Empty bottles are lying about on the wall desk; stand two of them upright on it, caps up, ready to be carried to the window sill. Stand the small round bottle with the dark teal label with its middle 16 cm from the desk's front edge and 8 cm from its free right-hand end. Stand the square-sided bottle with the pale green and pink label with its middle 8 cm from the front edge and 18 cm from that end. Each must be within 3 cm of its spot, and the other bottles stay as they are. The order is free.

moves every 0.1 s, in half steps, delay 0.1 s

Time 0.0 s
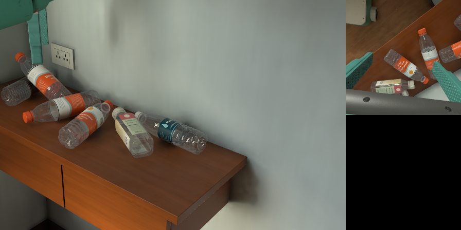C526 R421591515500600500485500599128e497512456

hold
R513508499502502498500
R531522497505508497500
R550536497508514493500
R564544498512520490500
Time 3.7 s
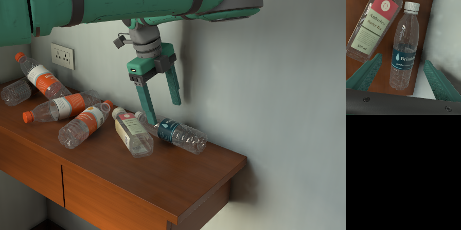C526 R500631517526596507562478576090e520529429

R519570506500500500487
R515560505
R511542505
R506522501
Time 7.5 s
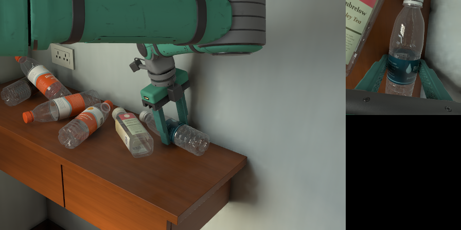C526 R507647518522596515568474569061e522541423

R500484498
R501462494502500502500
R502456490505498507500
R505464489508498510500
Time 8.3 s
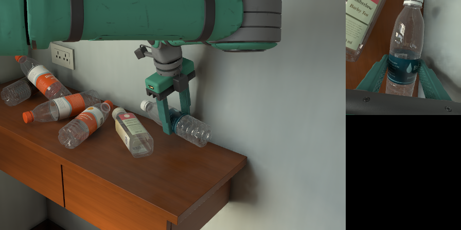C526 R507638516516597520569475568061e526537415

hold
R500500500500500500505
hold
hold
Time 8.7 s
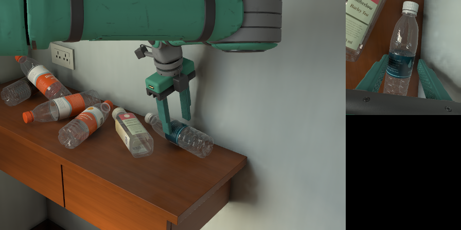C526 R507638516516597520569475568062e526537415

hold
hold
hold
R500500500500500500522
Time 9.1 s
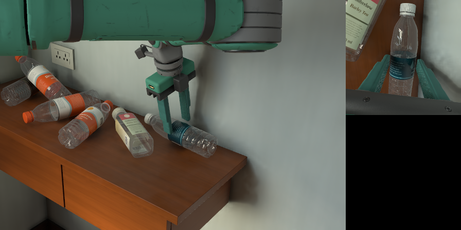C526 R508638516516597520569475568057e526537415

hold
hold
hold
hold
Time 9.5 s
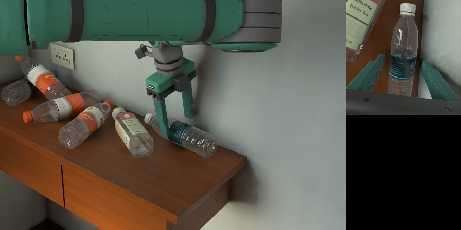C526 R507638516516597520569475568079e526537415

R505510497498498500500
R513524497496496501500
R520532494495496503500
R525532489493494503500
R521530490494494501500
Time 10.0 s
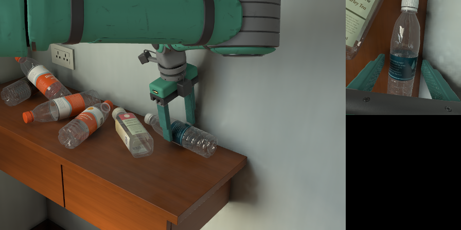C526 R510642515514597518567477570079e525540415

R511526494
R506516499498500500500
hold
hold
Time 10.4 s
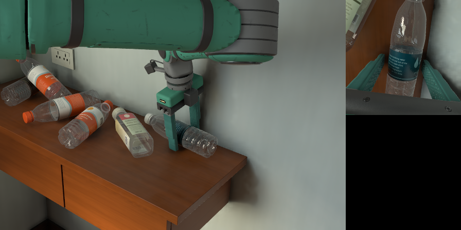C526 R513648513513598515566480573079e525542415

R502500500500500500478
R500500500
hold
R500500500500500500494
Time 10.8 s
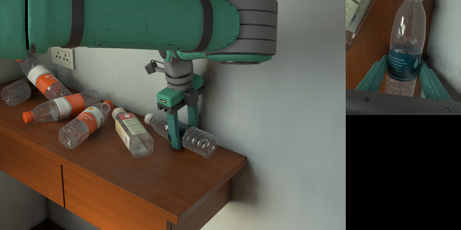C526 R513648514513598514565480573061e525542416

hold
hold
hold
R500500500500500500490
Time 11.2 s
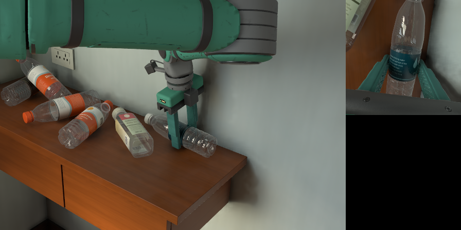C526 R513648514513598514565480573057e525542416

R500500500500500500490
hold
hold
R500500500500500500503
hold
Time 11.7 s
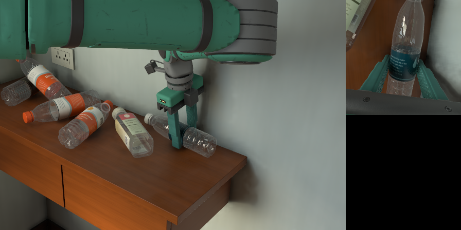C526 R513648514513598514565480573054e525542416

hold
R500500500500500500497
hold
R500500500500500500507
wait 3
R500490498502500500500
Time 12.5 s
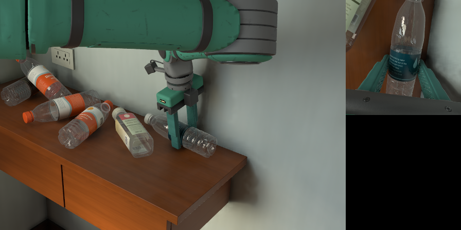C526 R513648514513598514565480573058e525542416

R502468492505500505500
R501456488508498508500
R499466487510498510500
R500482492508500510500
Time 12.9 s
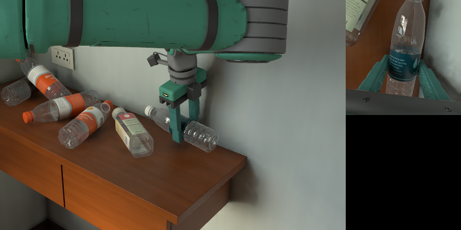C526 R513641512509598519566479573058e527540410

R501492496505500507500
hold
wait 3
R502500500
R504500501
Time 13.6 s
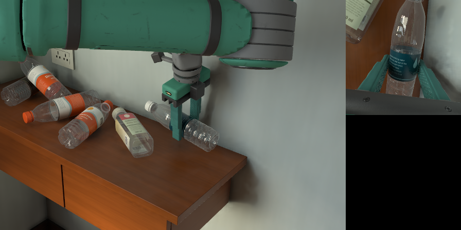C526 R513640511505597522566480572058e528540405

R504500501
hold
hold
R499484496505500505500
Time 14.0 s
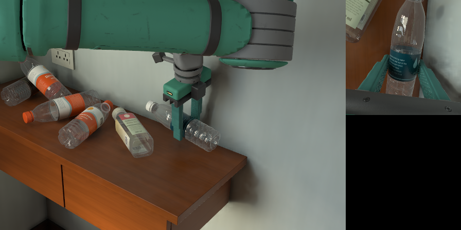C526 R514640511505597522566480572058e528540405

R498470489512500513500
R499468485518500520500
R498474483521500525500
R496478481523498527500
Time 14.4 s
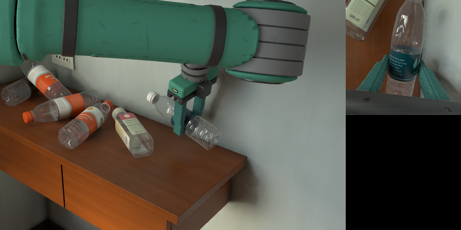C526 R513634509495595531569481570058e530541396

R496480481524498530500
R498480479524500530500
R499482475524500530500
R499482475525500528500
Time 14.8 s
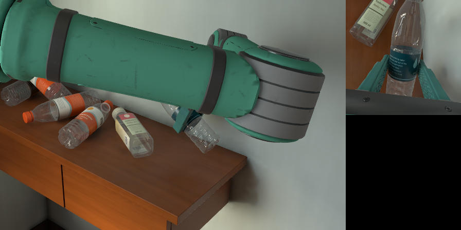C526 R513630504475584548572484567058e530552377

R499484475525500528500
R499486475524500530500
R500488473524500530500
R500490473525500528500
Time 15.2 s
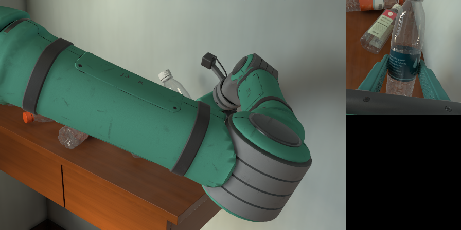C526 R513626498458566562575488564058e524568361

R501490476525500528500
R499492475525500528500
R499494475525498528500
R500494480525498528500
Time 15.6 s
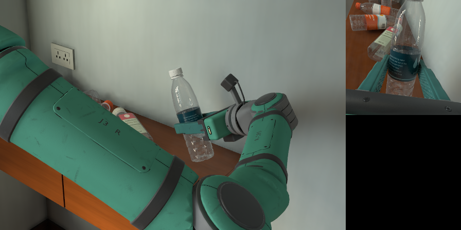C526 R513624492446543573578492562058e513585353

R500498482524500530500
R502500480524500530500
R502504480523500526500
R501514484516500520500
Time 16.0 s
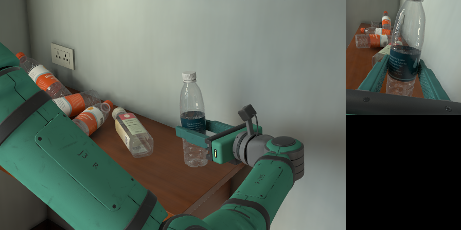C526 R513624488439516578579498562058e502600353

R501524488510500512500
R499524494505500505500
R500520498
hold
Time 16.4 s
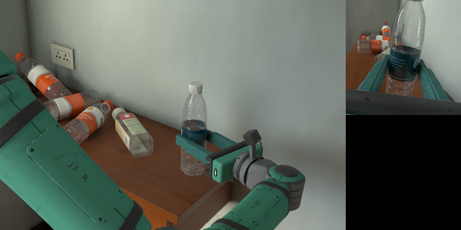C526 R513628486439505579579500561058e497607355

R500506500
hold
hold
R500500500500500500500
hold
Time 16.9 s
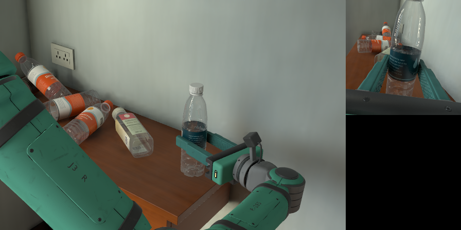C526 R513628485439504579579499561058e496608356

hold
hold
R500500500500500500540
R500500500500500500540
R500500500500500500530
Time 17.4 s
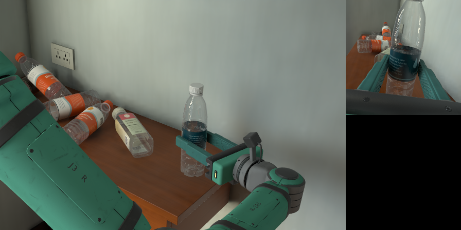C526 R513628485439504579579499561073e496608356

hold
hold
hold
R506500493498500500500
